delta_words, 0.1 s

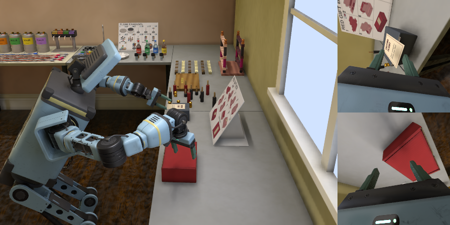R 54 849 1412, 17 95 25, -82 0 57, 86. L -28 916 2124, 88 47 -4, -47 88 2, 51. Base. Camera 1010, -1 42 91, 100 2 0

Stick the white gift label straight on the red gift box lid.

L right 3 down 1 tipaway 0 B500500500
